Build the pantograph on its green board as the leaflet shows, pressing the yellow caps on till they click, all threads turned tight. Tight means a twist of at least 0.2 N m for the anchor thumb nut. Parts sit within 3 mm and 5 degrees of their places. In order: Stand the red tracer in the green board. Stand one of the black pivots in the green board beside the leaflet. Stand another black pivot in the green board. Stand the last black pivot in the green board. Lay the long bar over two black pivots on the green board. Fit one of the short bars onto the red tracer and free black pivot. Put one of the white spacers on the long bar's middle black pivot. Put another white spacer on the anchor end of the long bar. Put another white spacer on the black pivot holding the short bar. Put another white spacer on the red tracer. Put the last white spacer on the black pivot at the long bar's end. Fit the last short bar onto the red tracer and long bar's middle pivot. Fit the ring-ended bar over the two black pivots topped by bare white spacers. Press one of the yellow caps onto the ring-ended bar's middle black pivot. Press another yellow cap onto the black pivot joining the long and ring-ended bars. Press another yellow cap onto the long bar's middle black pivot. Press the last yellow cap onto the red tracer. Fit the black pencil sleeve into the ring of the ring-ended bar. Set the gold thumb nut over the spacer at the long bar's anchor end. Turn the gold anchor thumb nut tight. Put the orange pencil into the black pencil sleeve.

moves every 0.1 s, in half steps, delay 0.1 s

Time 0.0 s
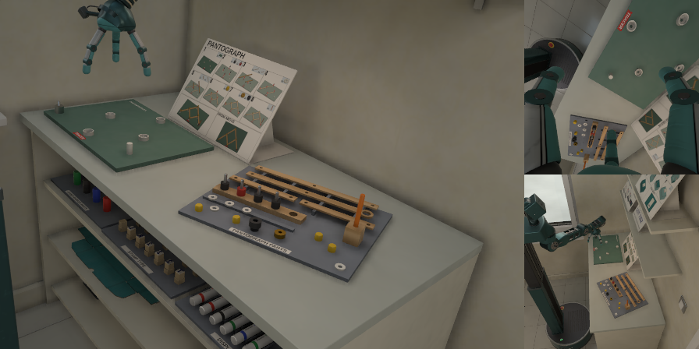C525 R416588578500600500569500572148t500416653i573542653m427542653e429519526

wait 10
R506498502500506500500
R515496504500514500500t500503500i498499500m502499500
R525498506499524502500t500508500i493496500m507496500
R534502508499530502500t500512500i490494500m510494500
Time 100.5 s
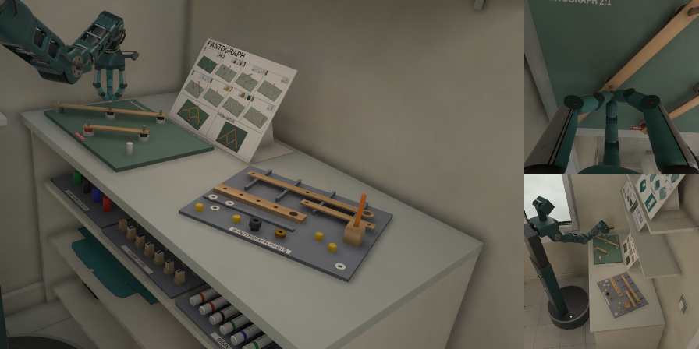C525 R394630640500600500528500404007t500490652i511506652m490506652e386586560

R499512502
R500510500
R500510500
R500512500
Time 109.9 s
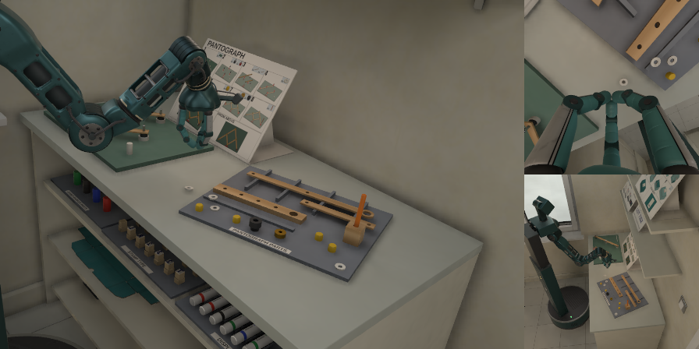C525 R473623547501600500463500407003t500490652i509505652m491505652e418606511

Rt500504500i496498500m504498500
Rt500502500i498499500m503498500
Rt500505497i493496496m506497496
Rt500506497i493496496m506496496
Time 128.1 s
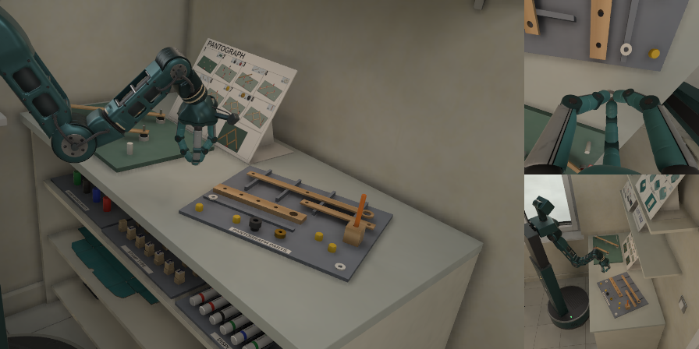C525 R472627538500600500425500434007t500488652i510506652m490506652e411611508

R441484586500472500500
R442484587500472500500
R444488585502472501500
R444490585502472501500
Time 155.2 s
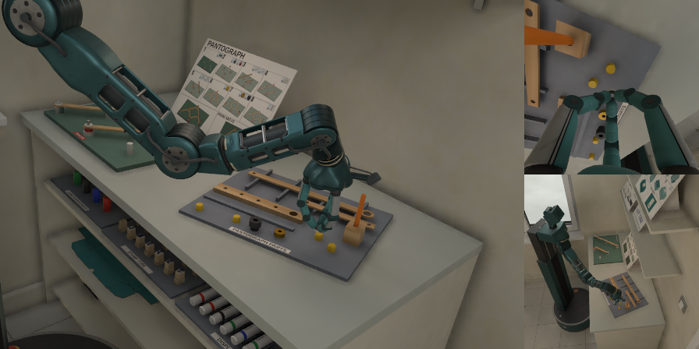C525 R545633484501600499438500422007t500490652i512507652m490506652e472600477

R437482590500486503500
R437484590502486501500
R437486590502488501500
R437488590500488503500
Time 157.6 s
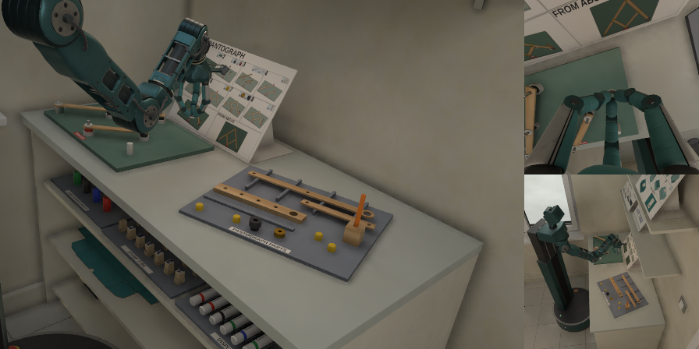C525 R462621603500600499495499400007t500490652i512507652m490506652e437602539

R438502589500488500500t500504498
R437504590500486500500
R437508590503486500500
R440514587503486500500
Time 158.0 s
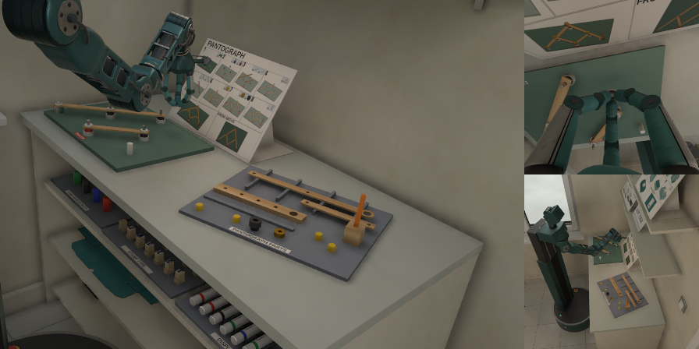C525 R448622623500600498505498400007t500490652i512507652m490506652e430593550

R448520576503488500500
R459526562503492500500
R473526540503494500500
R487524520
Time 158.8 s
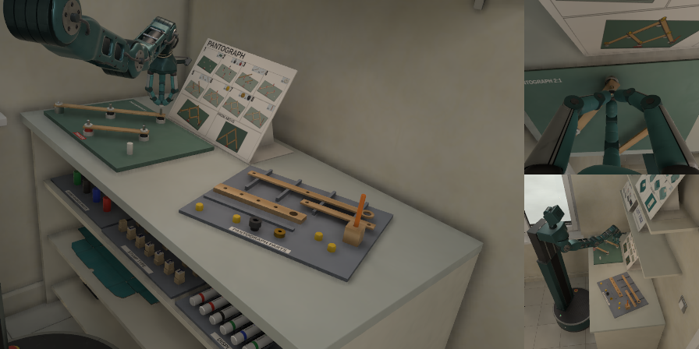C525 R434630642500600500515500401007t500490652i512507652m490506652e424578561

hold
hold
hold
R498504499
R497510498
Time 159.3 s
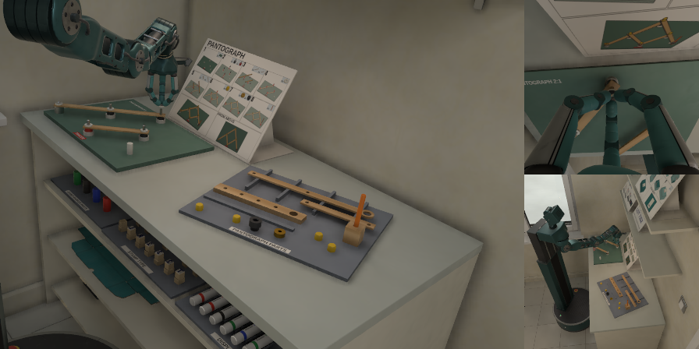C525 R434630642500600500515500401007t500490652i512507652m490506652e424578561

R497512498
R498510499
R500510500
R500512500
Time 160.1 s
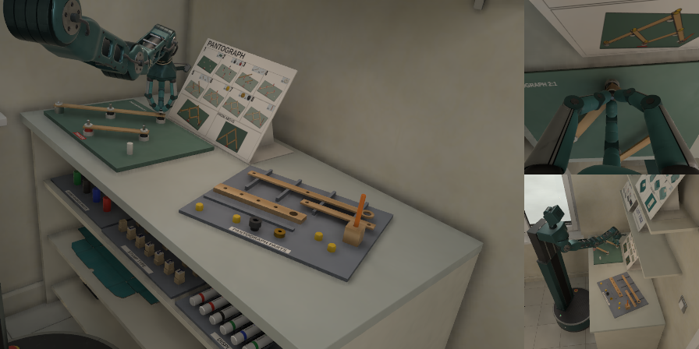C525 R434635642500600500515500401007t500490652i512507652m490506652e423580560

R501512498
R500508500
hold
hold
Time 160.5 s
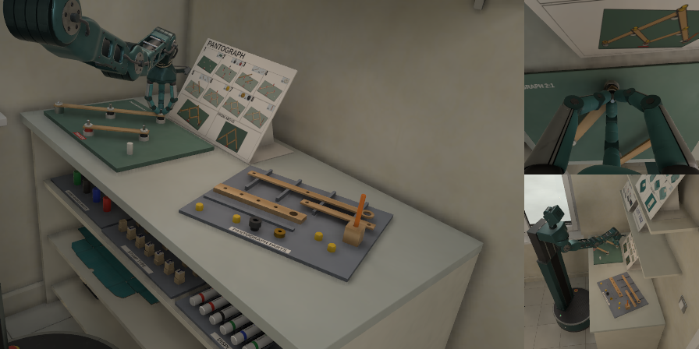C525 R434637642500600500515500401007t500490652i512507652m490506652e424580560

hold
Rt500503498i496498497
Rt500498500i500500499m500500499
Rt500492500i505503500m494504500
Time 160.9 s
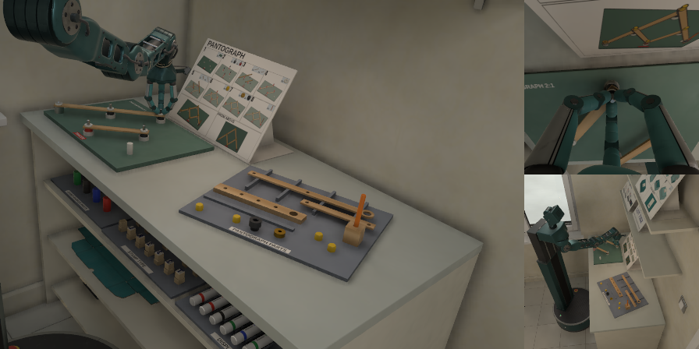C525 R434637642500600500515500401007t500490652i512507652m490506652e423580560

Rt500489501i507504501m491505501
Rm492505501
hold
Rt500499500
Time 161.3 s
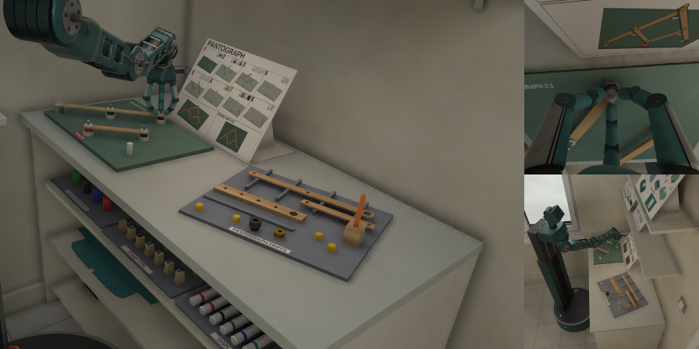C525 R434637642500600500515500401025t500479653i518510653m483510653e423580560

hold
R500492500
R500474500
R509456492t500495500i504502500m496502500
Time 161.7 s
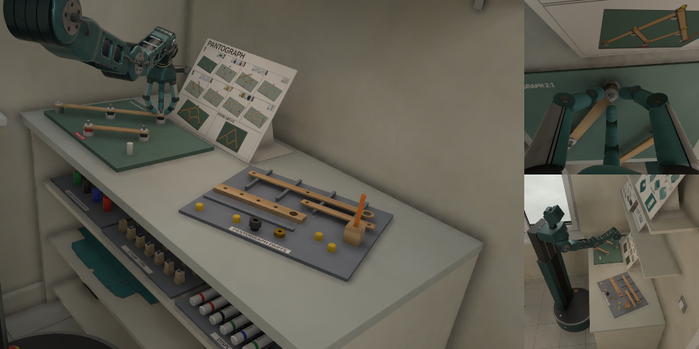C525 R434636642500600500515500401026t500479653i519511653m482511653e423580560

R525444476500504500500t500490500i508505500m492505500
R542444457500506500500
R557452440500508500500
R567462430497510500500
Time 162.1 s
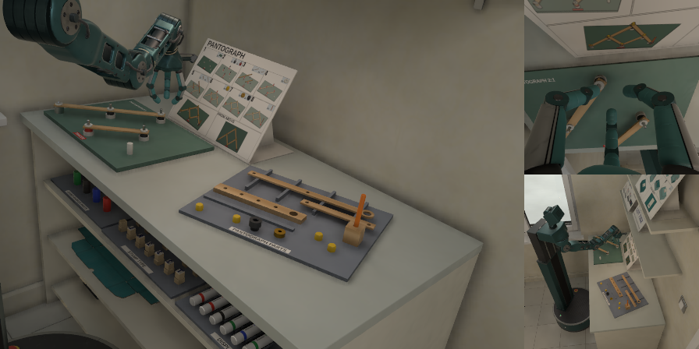C525 R440624636500600501512501401043t500470653i526515653m475515653e426584557

R572470427497510500500
R574478425499510502500
R574484425499510502500
R575486424498512499500
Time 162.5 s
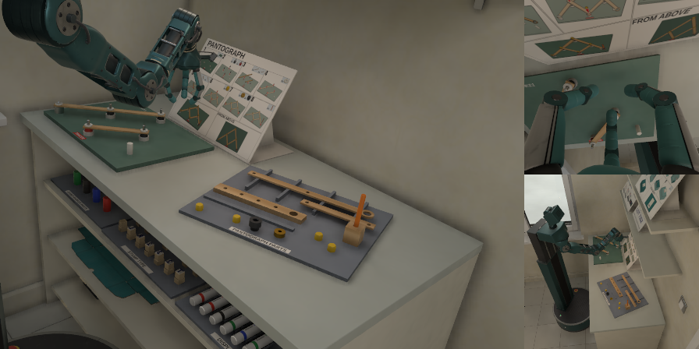C525 R456618620500600501504501400045t500469653i527515653m473515653e434592549

R575488424498512499500
R575490424497510500500
R574490425497510500500
R574492425500512500500
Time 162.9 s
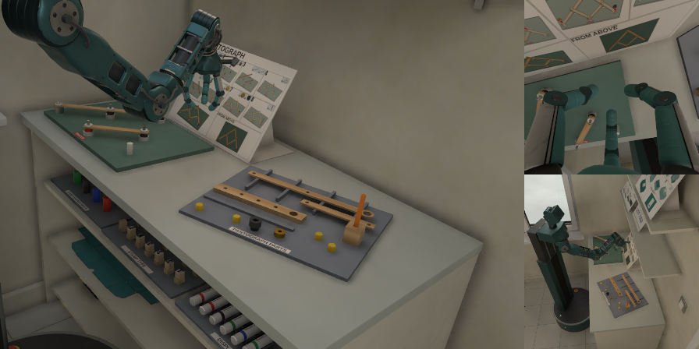C525 R472615603500600500496500400045t500469653i527515653m473515653e442597541

R575496424500512500500
R575496424498512499500
R575496424497512500500
R574496425499512502500
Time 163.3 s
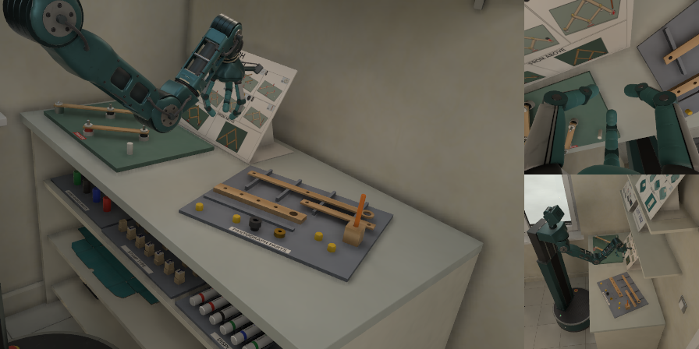C525 R490614584500600500486500401045t500469653i527515653m473515653e453599530

R575496426500512500500
R576496425500510500500
R575496424498510499500
R575498424498512499500
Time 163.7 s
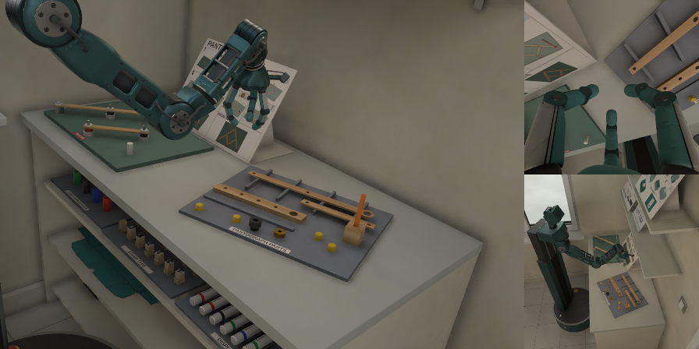C525 R505613570499600500478500402045t500469653i527515653m473515653e460599524

R574498425500512500500
R574500425500512500500
R575502424498512499500
R575504424498512499500
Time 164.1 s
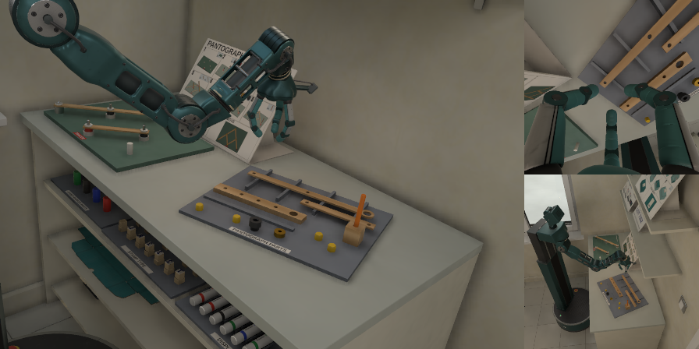C525 R521614553499600500470500405045t500469653i527515653m473515653e468596515

R575506426501510498500
R574510425501510498500
R575510424500512500500
R574514425498512499500
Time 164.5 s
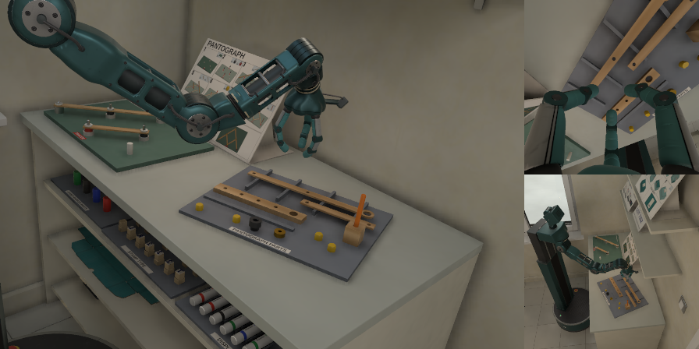C525 R540615534499600500461500408045t500469653i527515653m473515653e477590503

R572518427498510499500
R570524430500510500500
R566532435501510498500
R552538447500508497500
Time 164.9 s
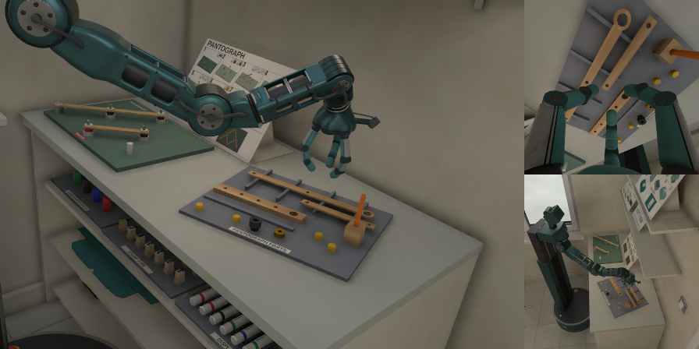C525 R553620521499600500454500411045t500469653i527515653m473515653e483583496

R532536467
R516528485
R505514496
hold
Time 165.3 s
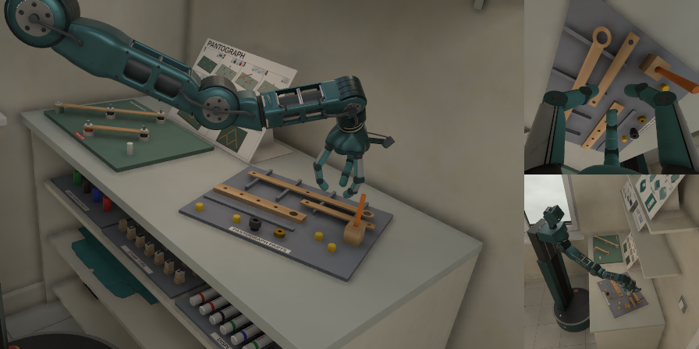C525 R559627514499600500452500412045t500469653i527515653m473515653e486578492

R499500502
hold
R500504500
R500516500e500518500
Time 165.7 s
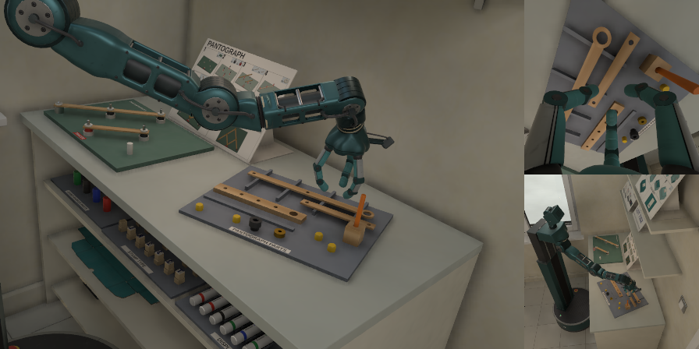C525 R559627514500600500452500412045t500469653i527515653m473515653e486578492

R500530500e500534500
R500536500e500540500
R500528500e500530500
R500514500e500514500
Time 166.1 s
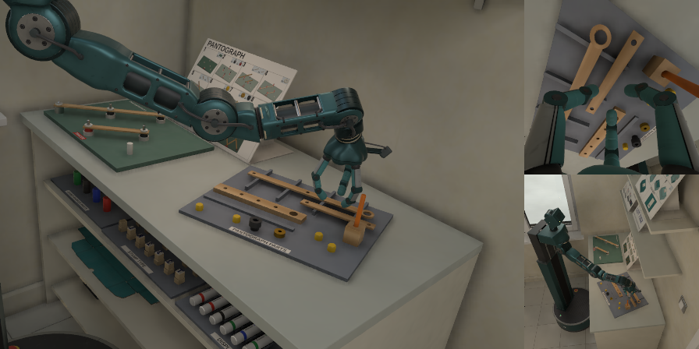C525 R559633514500600500452500412045t500469653i527515653m473515653e486584492

hold
hold
hold
hold
R502518501500502500500
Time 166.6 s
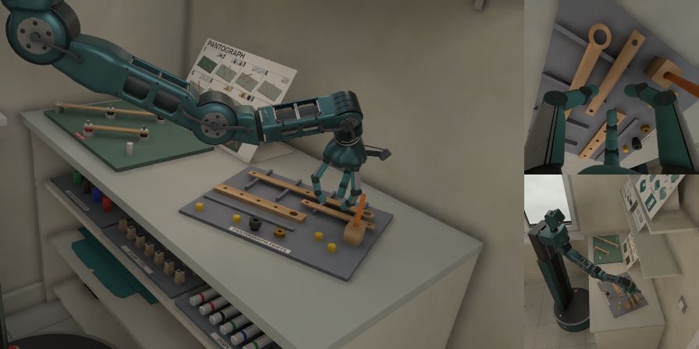C525 R559634514500600500452500412045t500469653i527515653m473515653e486585492

R502532501500504500500
R500536503
R502532501
R500528500
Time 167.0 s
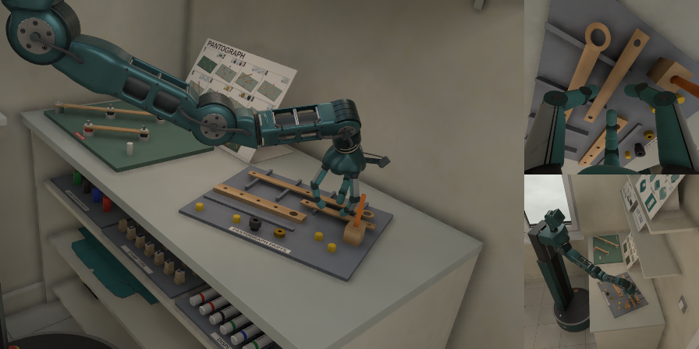C525 R560641515500600500451500413045t500469653i527515653m473515653e486586492

R498522499
R500512500
R500504500
hold
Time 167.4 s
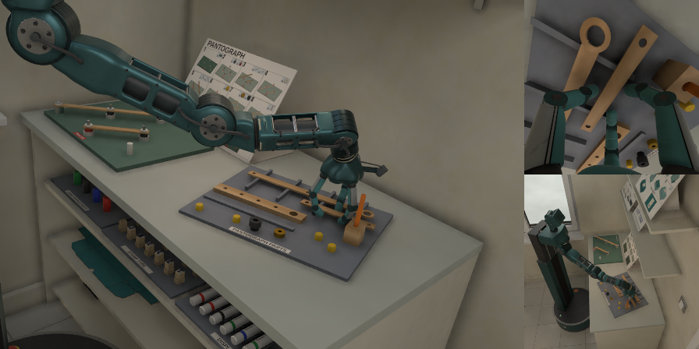C525 R560644514500600500451500413045t500469653i527515653m473515653e485587492

Rt500503500i497498500m503498500
Rt500506500i495497500m505497500
hold
Rt500506500i495497500m505497500
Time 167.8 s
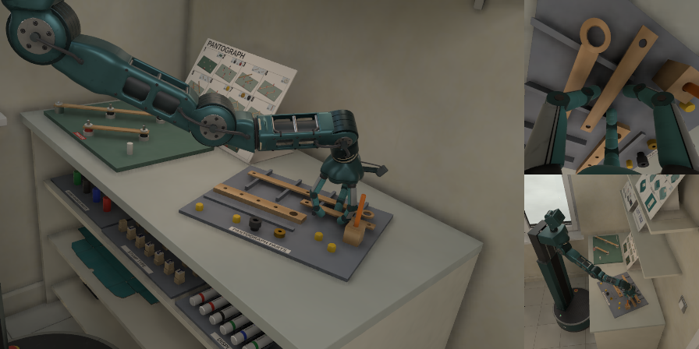C525 R560644514500600500451500413038t500473653i524514653m477514653e485587492

Rt500506500i495497500m505497500
Rt500503500i495497500m505497500
Rt500502499i498499499m502499499
Rt500506497i494497497m506497497
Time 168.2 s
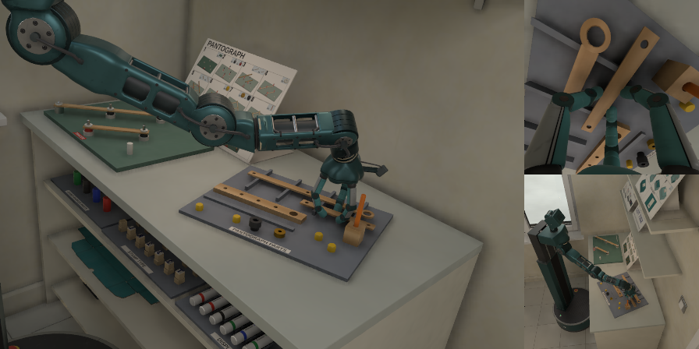C525 R560644514500600500451500413030t500476654i520512654m480511653e485587492

Rt500507497
hold
Rt500506498i495497498m505497498
hold
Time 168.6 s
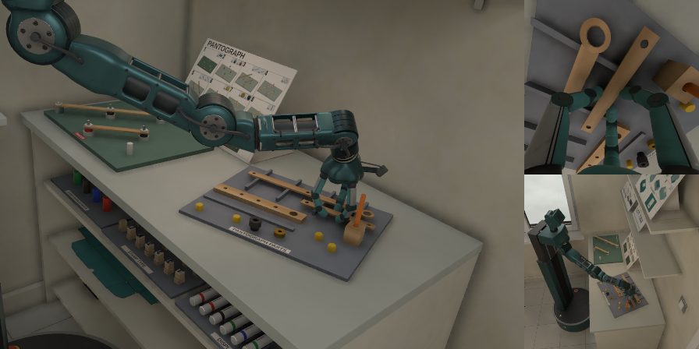C525 R560644514500600500451500413028t500476653i519511652m481511652e485587492

hold
R494478505500498500500
R484458515500494500500
R460452533500486500500
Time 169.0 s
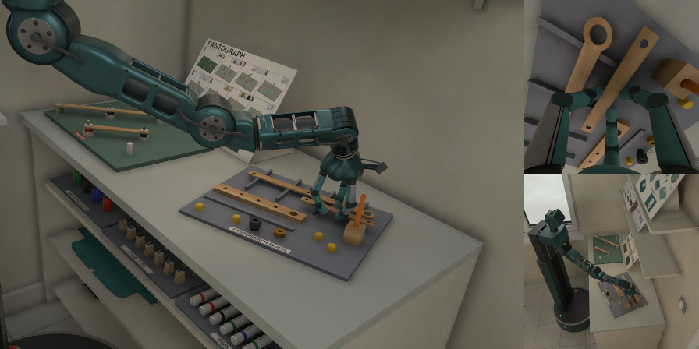C525 R559641515500600500452500412027t500476653i518510652m482510652e485587492

R436456549500478500500
R420464560500472500500
R416474565499470502500
R415484566500470503500
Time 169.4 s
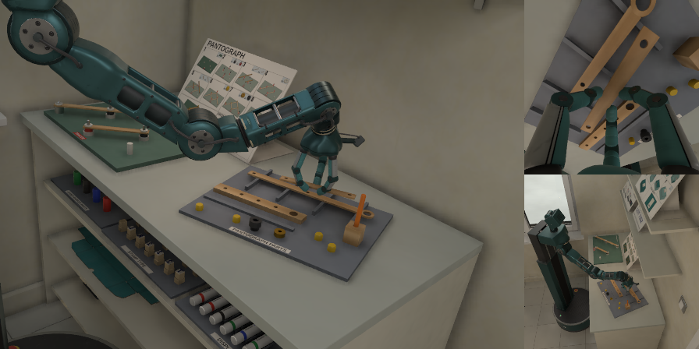C525 R545632526501600500467500405027t500476653i518510652m482510652e479597497

R415490566500470503500
R412494567499472502500
R413498570499472502500
R414502568500472503500
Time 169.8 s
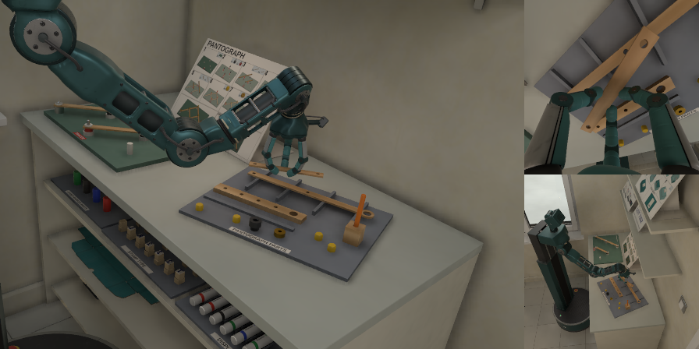C525 R526630541501600499489500401027t500476653i518510652m482510652e471605504

R415504566500472503500
R417506568502472501500
R417506568502474501500
R416506569499474502500
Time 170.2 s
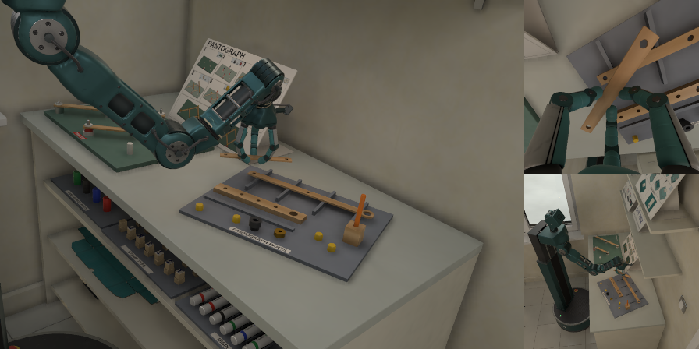C525 R508631555501600500510500400027t500476653i518510652m482510652e462611512

R417506570500474500500
R418506569502474501500
R418506569500474503500
R418504569500474500500
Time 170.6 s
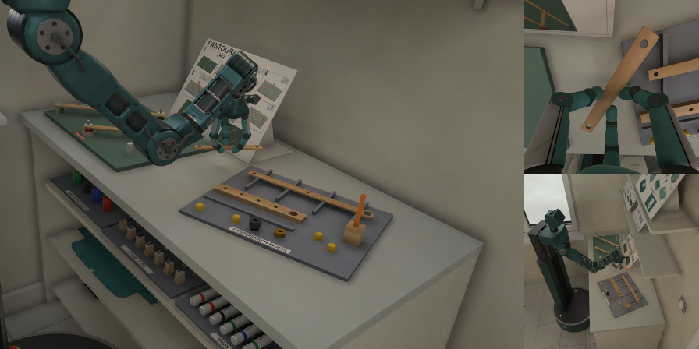C525 R490633571500600500529500404027t500476653i518510652m482510652e454614519

R417502570500474500500
R416500569502472501500
R415498566502472501500
R415496564502472501500
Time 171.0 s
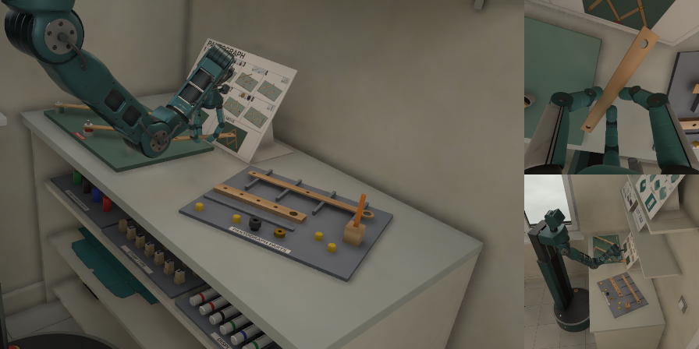C525 R469633588500600500551500414027t500476653i518510652m482510652e444613530

R413494562500470500500
R408494559500470500500
R406492555502470501500
R406490549502468501500
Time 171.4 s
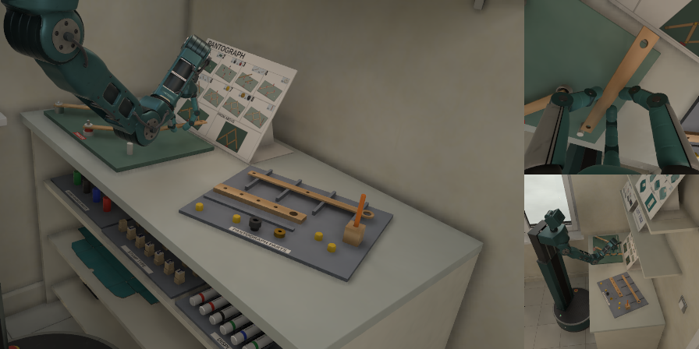C525 R452632599501600499567499425027t500476653i518510652m482510652e438611537

R405488546502466501500
R403486542500466500500
R401486538499466502500
R399484534502466501500
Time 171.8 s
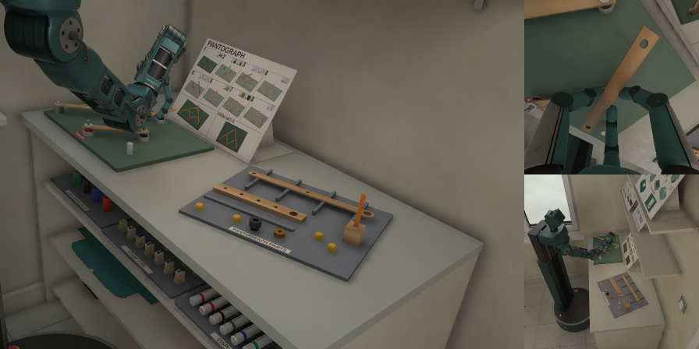C525 R428629610500600499585499448027t500476653i518510652m482510652e427606547

R397486530502466501500
R396488529500464500500
R400492527500464500500
R410500520502468501500
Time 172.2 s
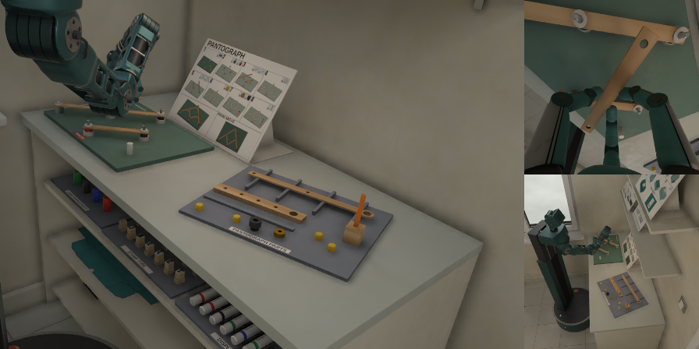C525 R408627616501600500595499469027t500476653i518510652m482510652e418601552

R425506516500474503500
R452512511499484502500
R474516505500492500500
R489514502
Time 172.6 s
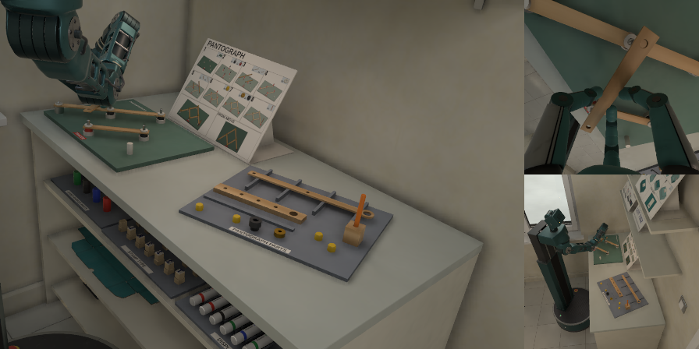C525 R394629619500600499599500485027t500476653i518510652m482510652e410597556

R497508500502498501500
R500504500
hold
hold
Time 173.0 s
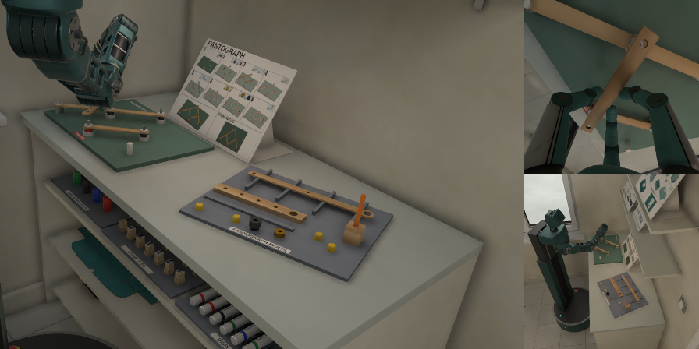C525 R393630619500600500599500486027t500476653i518510652m482510652e409597556

hold
R503502500
R503508500
R501510498
R501510498
R500512500
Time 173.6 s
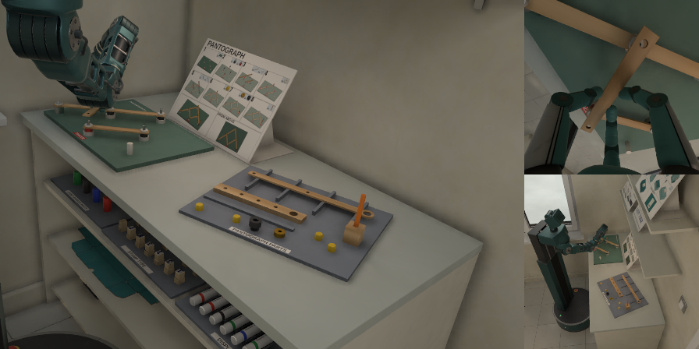C525 R393632619500600500599500486027t500476653i518510652m482510652e410598555

R500512500
R500510500
R500510500
R500510500
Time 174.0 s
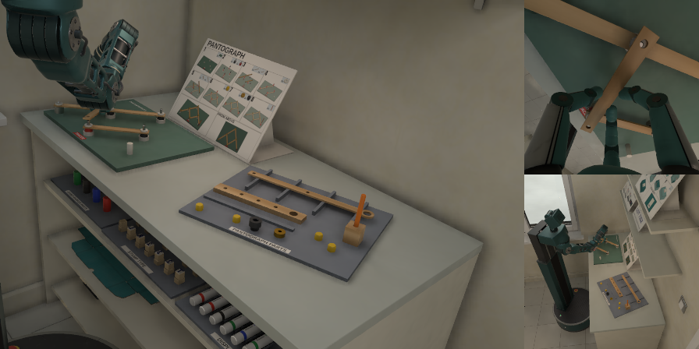C525 R393634619500600500599500486027t500476653i518510652m482510652e410599555

R500506500500496500500
R500504500
R500504500500504500500
R500504500500508500500
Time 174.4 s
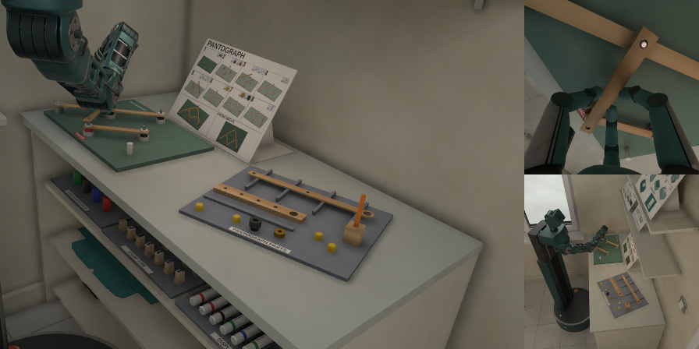C525 R393636619500600500599500488027t500476653i518510652m482510652e410599555

R500504500500502500500
R500506500500498500500
R500508500500498500500
R500510500
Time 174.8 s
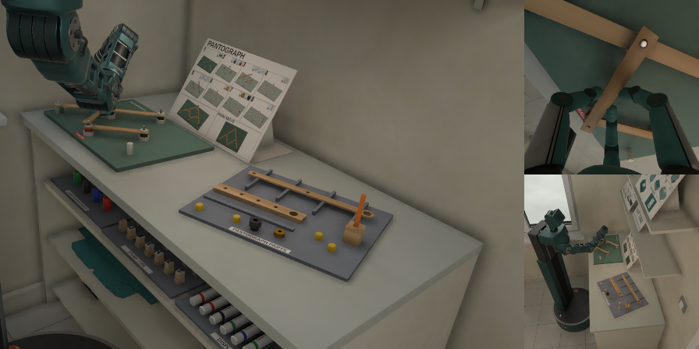C525 R393637619500600500599500486027t500476653i518510652m482510652e410600554

R500508500
hold
hold
Rt500506498
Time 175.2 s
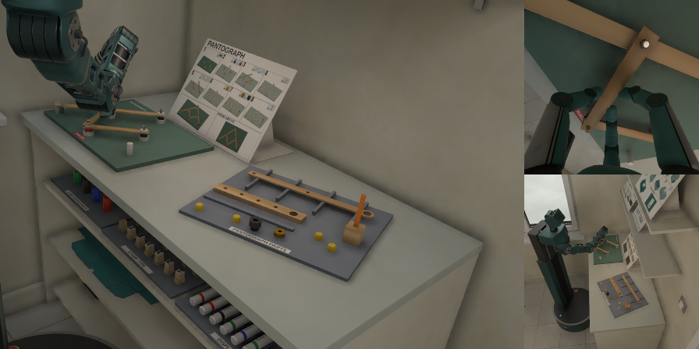C525 R393638619500600500599500486027t500476653i518510652m482510652e410600554

Rt500503499i499499499m502499499
Rt500499500i501500500m499500500
Rt500499500
Rt500499500i502501500m498501500
Rt500498500i502501500m498501500
